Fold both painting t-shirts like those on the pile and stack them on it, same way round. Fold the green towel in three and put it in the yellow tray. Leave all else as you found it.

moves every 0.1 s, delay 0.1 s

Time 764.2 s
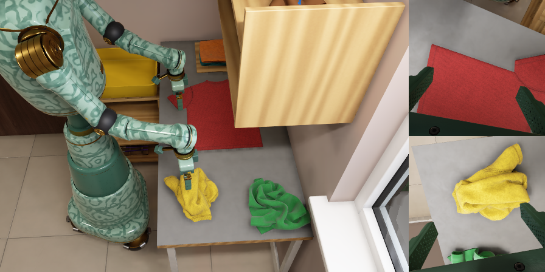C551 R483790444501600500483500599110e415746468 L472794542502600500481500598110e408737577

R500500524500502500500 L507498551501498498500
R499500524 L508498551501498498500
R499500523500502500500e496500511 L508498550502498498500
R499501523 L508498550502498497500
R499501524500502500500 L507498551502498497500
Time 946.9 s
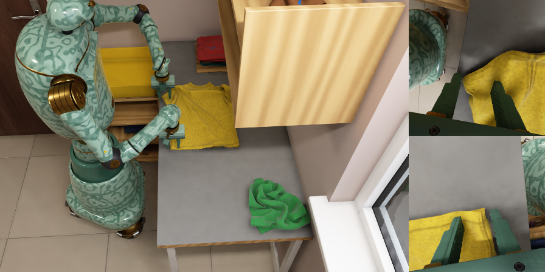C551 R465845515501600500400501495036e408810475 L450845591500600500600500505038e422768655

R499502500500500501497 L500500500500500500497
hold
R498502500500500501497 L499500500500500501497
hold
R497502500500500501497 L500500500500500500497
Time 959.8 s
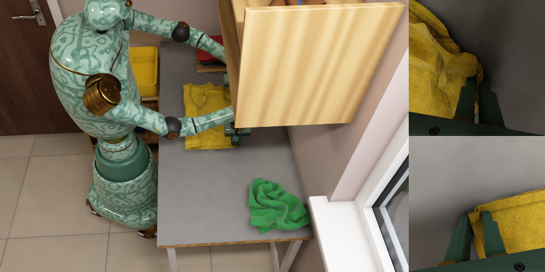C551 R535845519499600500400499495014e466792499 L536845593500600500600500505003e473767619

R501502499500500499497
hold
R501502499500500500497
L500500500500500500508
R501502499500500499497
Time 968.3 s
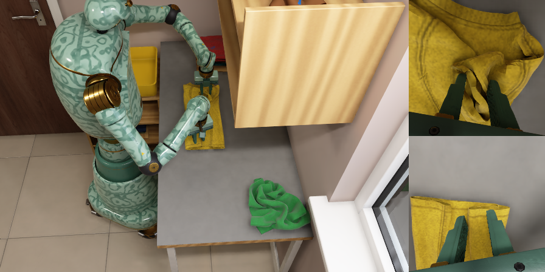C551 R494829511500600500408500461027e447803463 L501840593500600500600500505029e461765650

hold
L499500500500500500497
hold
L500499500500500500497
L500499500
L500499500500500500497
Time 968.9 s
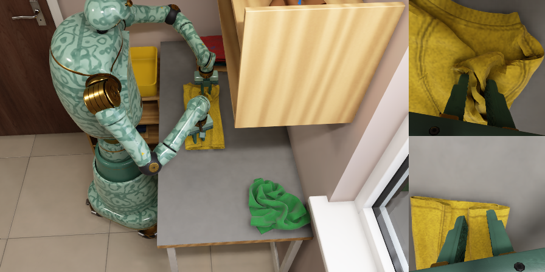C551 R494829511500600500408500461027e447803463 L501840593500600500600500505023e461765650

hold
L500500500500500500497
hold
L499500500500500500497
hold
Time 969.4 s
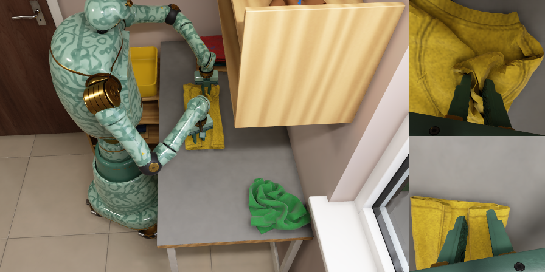C551 R494829511500600500408500461027e447803463 L501840593500600500600500505014e461765650

L499499500500500500497
hold
L500499500500500500497
L500500500
L500500500500500500497
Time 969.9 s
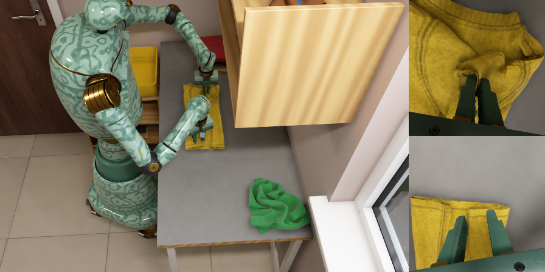C551 R494829511500600500408500461027e447803463 L501839593500600500600500505006e461765650

hold
hold
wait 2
L500499499500500499508
L498498500500500499490
L496496500
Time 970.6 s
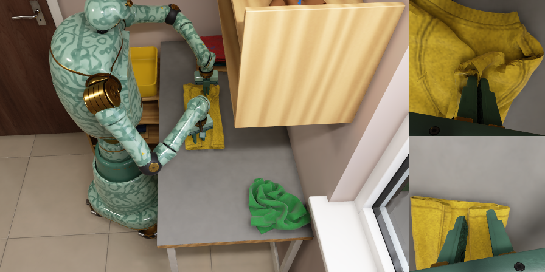C551 R494829511500600500408500461027e447803463 L501839593500600500600500505003e461765650

L493496501
L489497501
L486500501
L484502501
L486504500
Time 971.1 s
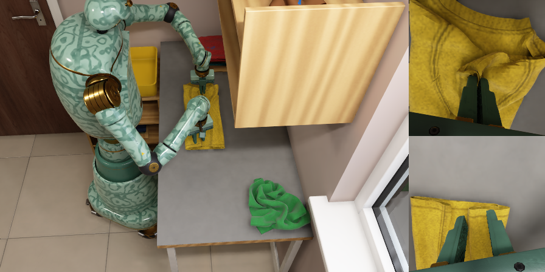C551 R494829511500600500408500461027e447803463 L496838593501600500600499505003e459764653

L490504500
L495503500
L498501500
hold
hold
L499500500500500500522
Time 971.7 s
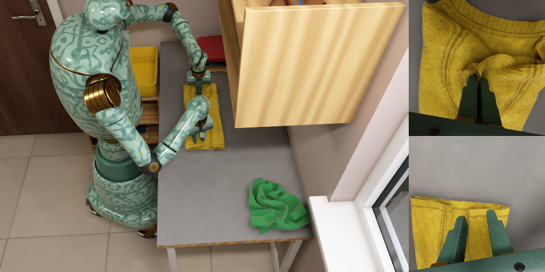C551 R494829511500600500408500461027e447803463 L492840593500600500600500505003e457765654

L496500500
L493500500
L488500499
L485499499
L488495499
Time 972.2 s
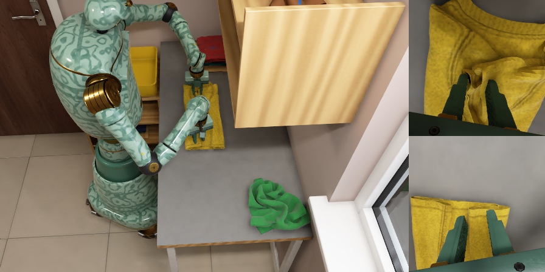C551 R494829511500600500408500461027e447803463 L489840593500600500600500505025e456765655

L493491498
L498486497
L500484497
L501486498
L500490499
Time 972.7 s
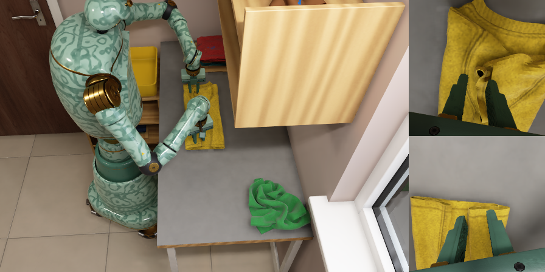C551 R494829511500600500408500461027e447803463 L486835592501600500600499505025e456763657

L500495499
hold
hold
hold
hold
R498500502500498500513 L502497498500503500515
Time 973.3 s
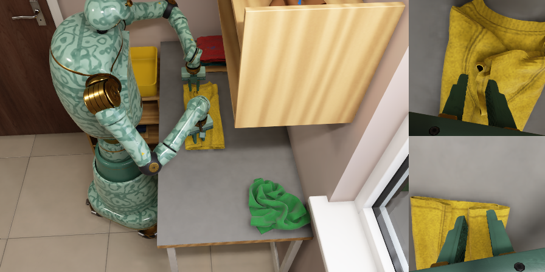C551 R494829511500600500408500461027e447803463 L486832592500600500600500505025e457761657

R497499504500495499500 L506495496500507500500
R495498507500493498500 L509492493500510500500
R494498509500491498500 L511490491500513500500
R494499510500490498500 L512489490500515500500
R494499510501490498500 L513490489500516500500
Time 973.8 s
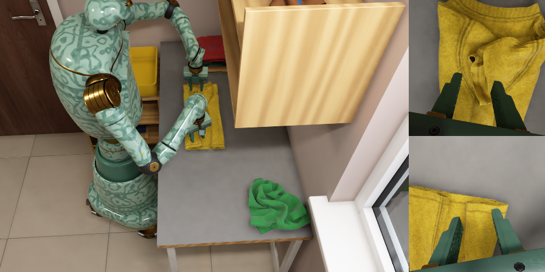C551 R492828514502600500412502452040e447803464 L490829589500600500600500491040e460760654

R494498510501490498500 L512491489500515500500
R494498510500490498500 L511491489500515500500
R494498510500490498500 L511492488500515500500
R494499510501489498500 L511493487500515500500
R495499510501490498500 L510494487500515500500
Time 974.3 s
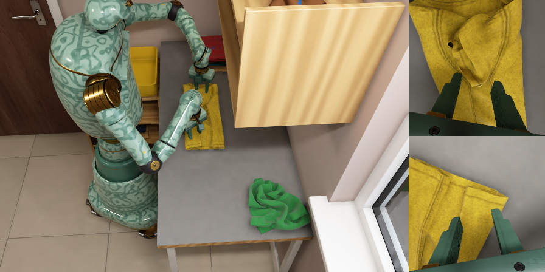C551 R489828519506600501423505437040e447804466 L496825583500600500593500462040e465758648

R495499510500490498500e502499501 L510495487500515500500
R496499510500490498500 L510496487500515500500
R496499510500490498500 L510497486500515499500
R495499510501490498500 L509498485501515499500
R496499510500490498500 L508499485501515500500
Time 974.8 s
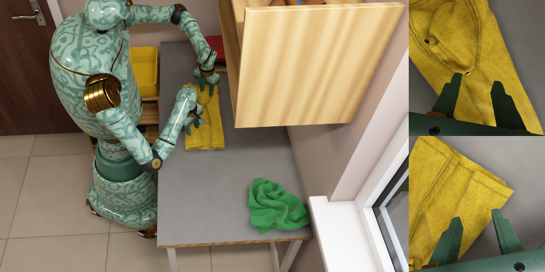C551 R487827525509600503437508423040e448804467 L502822576500600500578500438040e469758640

R496500510500491498500 L509499485501515500500
R497500510500491498500 L509500485501515500500
R496500510499491498500 L508500484501515501500
R496499510499491498500 L507500483501515501500
R497499510500491499500 L507501483501515500500
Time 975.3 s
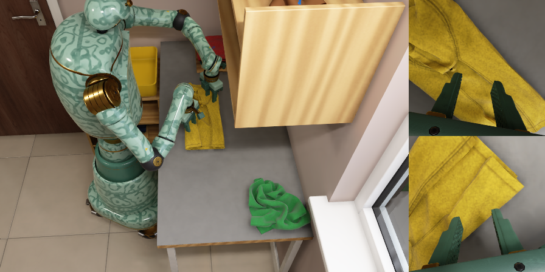C551 R485827530512599504452510413040e448804470 L507822567499600502558502418040e473759630

R497499510500491499500 L508501482501515500500
R497500510499491498500 L508501481501515500500
R497500510499491498500 L507501481502515500500
R497499510499491498500 L507502481502515500500
R498499510500491498500 L507503480501515500500
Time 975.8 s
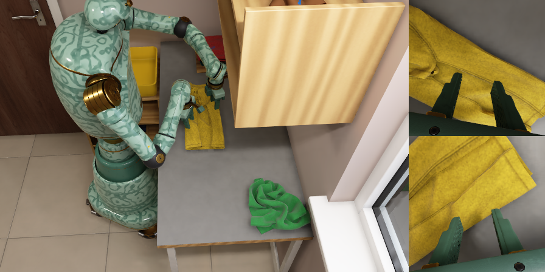C551 R483827536514599505467509406040e450804473 L511823558499600505532505405040e475761617

R498500510500491498500 L506504480501515500500
R497500511500491498500 L506504479501515500500
R498499511499491498500 L506504479501515500500
R498500510499492498500 L506505480501514500500
R498500508500493499500 L505505483501511500500
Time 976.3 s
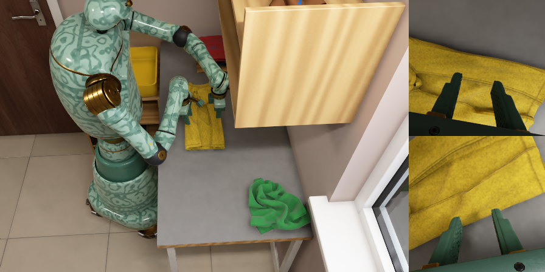C551 R482827541517598506484509402040e451804476 L514826547499600508504508400040e475762603

R498499506500495499500 L503503487501508500500
L501501493500505499500
R500499501500499500500
hold
R500500500
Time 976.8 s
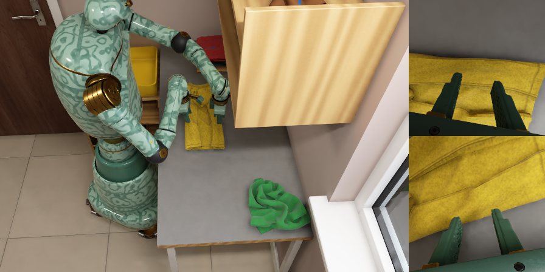C551 R482827544518598507492509401040e452803478 L516827541501600509491509401040e474763595

hold
hold
B500497501
B499490505
B498480510
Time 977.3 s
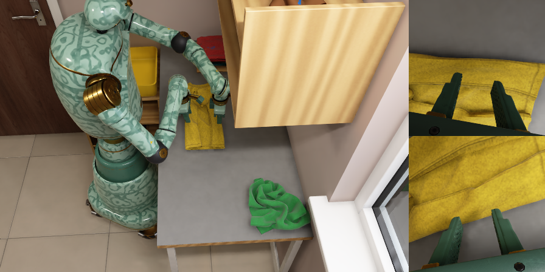C551 R482827543517598507492508401040e452803477 L516827541501600508491508401040e474763595

B497470514
B496462517
B495456521
B495452523
B495452522
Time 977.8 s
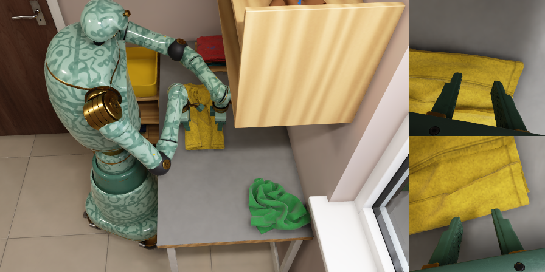C551 R482827530517598508499509400040e455803464 L516827529500600509497509400040e471763583

B495455521
B496459519
B496468515
B497477511
B499488506
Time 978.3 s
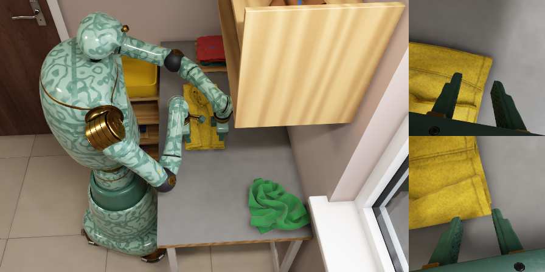C551 R483827514516598510505509401040e461803446 L517827516500600509504509400040e468763566

hold
hold
hold
hold
hold
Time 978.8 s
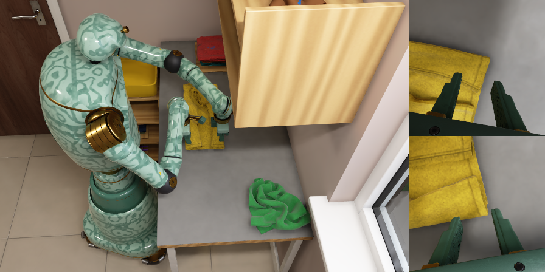C551 R483827514516598510506509401040e462803444 L517827515500600509505509400040e468763563

hold
hold
R500504500 L500504500
R502509501 L502509501
R503514502 L503514501
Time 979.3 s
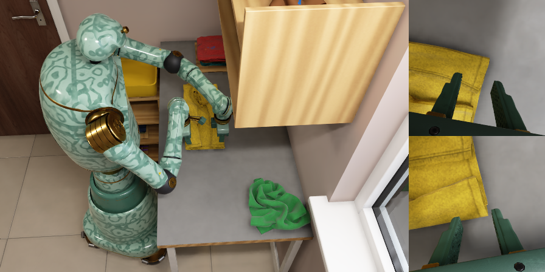C551 R483829514516598510506509401040e461804444 L517829515500600509505509400040e468763563

R503518502 L503518502
R501519501 L501520501
R500520501 L500520501
R500520500 L500520500
R499519500 L500520500
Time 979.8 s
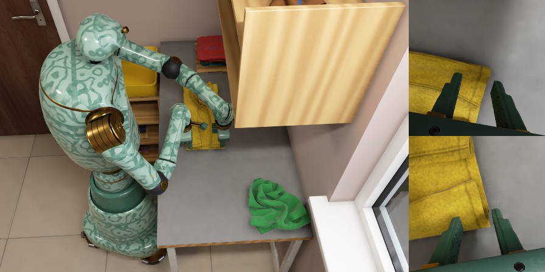C551 R484839514516598509506508401040e453808445 L518839516499600509505509400040e466767559

R499515500 L500516500
R499511500 L500511500
R500506500 L500505500
hold
hold
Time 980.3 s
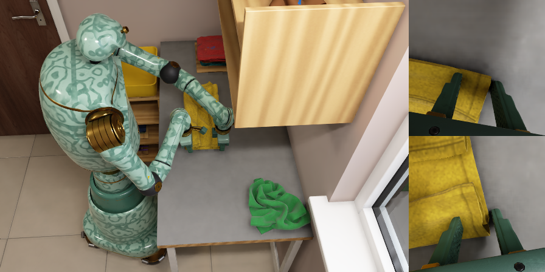C551 R484845514516598509506509401039e447811446 L518845516500600509505509400040e464770555

L500500500
hold
hold
hold
L501500499
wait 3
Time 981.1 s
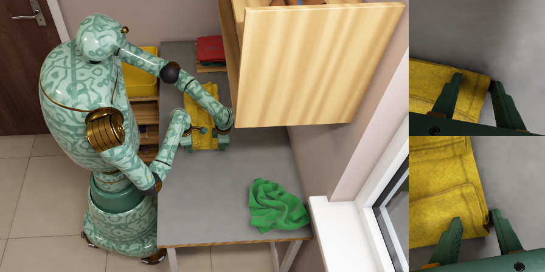C551 R484845514516598509506508401039e447811446 L518845516500600509505509400040e464770555

R500501500500500500497 L500500500500500500497
hold
R500501500500500500497 L500500500500500500497
hold
R499501500500500500497 L500500500500500500497
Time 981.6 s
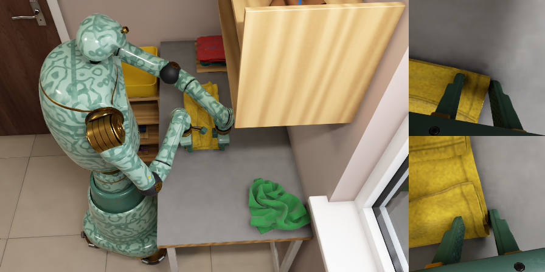C551 R484845514516598509506508401034e447811446 L518845516500600509505509401034e464770555

hold
R499501500500500500497 L500500500500500500497
hold
R500501500500500500497 L499500499500500500497
hold
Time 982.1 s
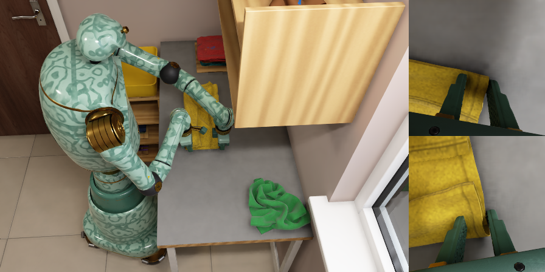C551 R484845514517598509506508401026e447811446 L518845516500600509505509401025e464770555

R500501500500500500497 L500500500499500500497
L500500500
R500501499500501500497 L500500500500500500497
hold
R500501499500500500497 L500500500500500500497
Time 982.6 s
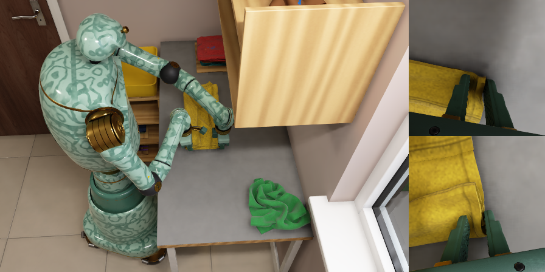C551 R484845515517598510505509401021e447811446 L518845516500600509505509400020e464770555

hold
R500501499499500500497 L500500500500500500497
Re504499498
R500501499500500500497 L500500500500500500497
hold
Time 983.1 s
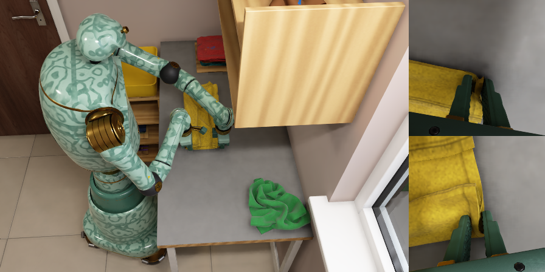C551 R484845515517598510506509401015e447811446 L518845516499600509505509401012e464770555

R500501499500500500497 L499500499500500500497
hold
R500501500499500500497 L500501500500500500497
hold
R500501499500500500497
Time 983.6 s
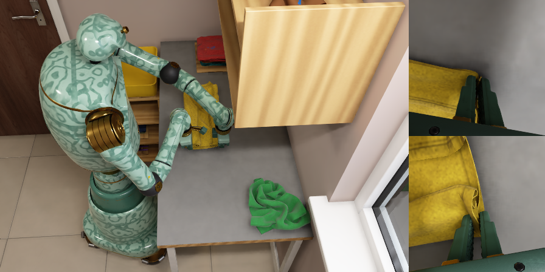C551 R484845515517598510506509401010e448811445 L518845516499600509505509401006e464770555

R500501499500500500500
R500501499499500500497
hold
R500501500500500500500
hold
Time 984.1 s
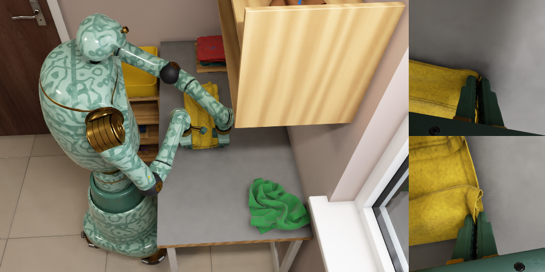C551 R484845515517598509506509401004e448810446 L518845516499600509505509401006e464770555

R500498500 L500497500
R500492501 L500491500
R500483503 L500483502
R500475505 L500475504
R500471508 L500470506
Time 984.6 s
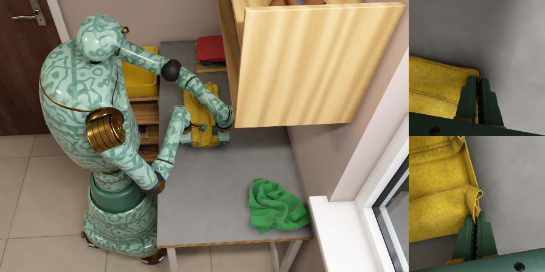C551 R484840515517598510506509401004e450810446 L518840517500600509505509401005e465769558

R500470510 L500470508
R500471512 L500471510e505485519
R500473515 L500473512e505484518
R501474517500501500500 L501474513498501500500
R501474518500502500500 L501474513496502501500
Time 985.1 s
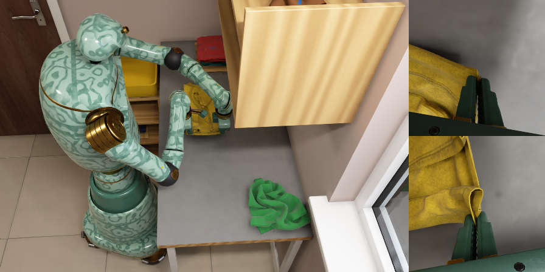C551 R484824522517598510506509401004e463803451 L518825522500600508505508400005e468762568

R501475519499503500500 L502475515494503501500
R502477520499504500500 L502477516493504500500
R502480519500504500500 L502480515493504500500
R502484515500503500500 L501484512494503501500
R501491509 L501491508496502501500
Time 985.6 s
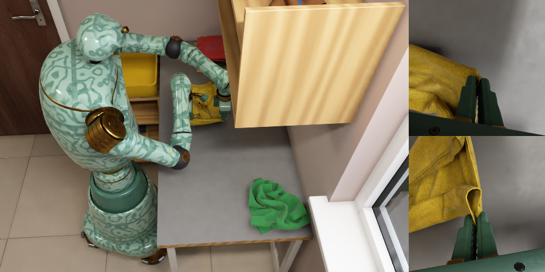C551 R486812532517598507499508400004e474792463 L520812530500600497499497400005e468758581

R500496504
L500499500500500500500
L499500499
L499500500
hold
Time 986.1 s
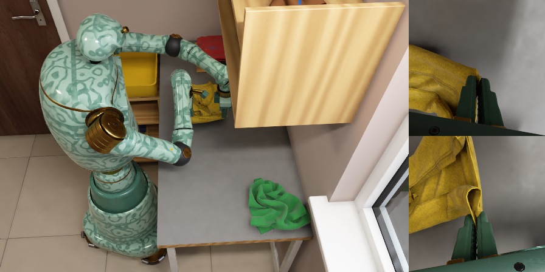C551 R486811534517598507499508400004e475790466 L520811531499600495498495400005e467757583

hold
hold
R499500499
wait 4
B501502501
B503512505
B506526511
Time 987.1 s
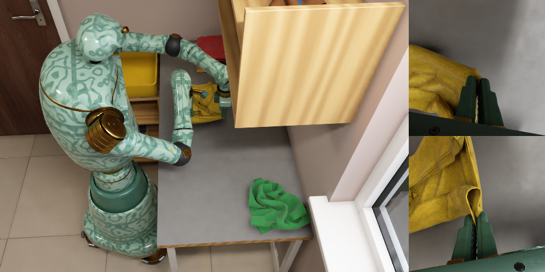C551 R486811534517598508499508400004e475790466 L520811532499600495498495400005e467757584

B509540516
B512550520
B513555522
R500500500 B513555523
B512553522
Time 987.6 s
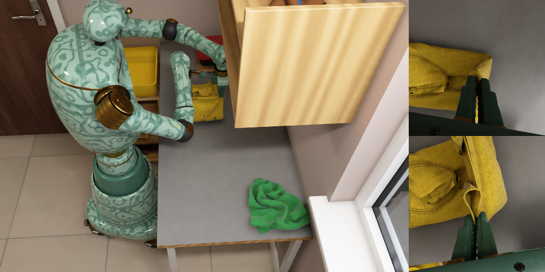C551 R483811566517598508506507400004e477790493 L517811566500600495505495400005e462757610

B510544518
B508533513
B505519508
hold
hold
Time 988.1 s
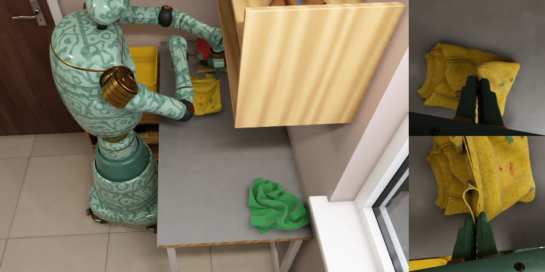C551 R480811589516598509511507401004e478790519 L514811591500600494510494401005e455757635

hold
hold
hold
hold
hold
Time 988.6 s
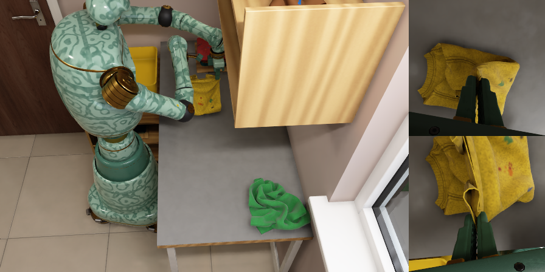C551 R480811588516598509511507401004e477790520 L514811590500600495510495401005e455757636

hold
hold
hold
hold
Re504497499
hold
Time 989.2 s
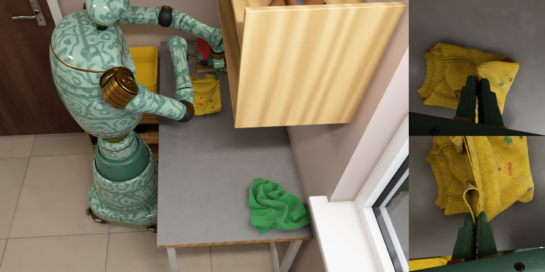C551 R480811588516598509511508401004e477790519 L514811590500600495510495401005e455757636

R500502503 L499502503
R499506508499501500500 L498506508499501500500
R498512514499502499500 L497512514498501500500
R497517520499502499500 L497517520497502499500
R497520521498502499500e481506518 L496520521496502499500
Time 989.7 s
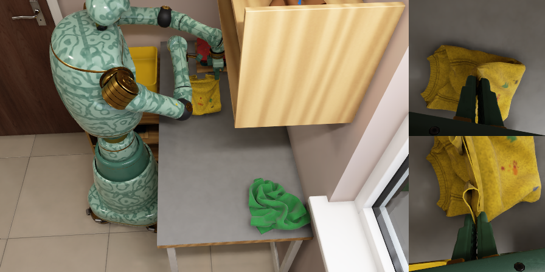C551 R480815593517598507509506401004e475791522 L513815594500600493509493401005e454760638

R497522521498502499500e480505518 L496522521496502499500
R497523519498502499500 L497523519496501499500
R496525518498502500500 L497525518495501500500
R497526515498501500500 L497527515496501500500
R498528512e479506510 L498528512497501499500
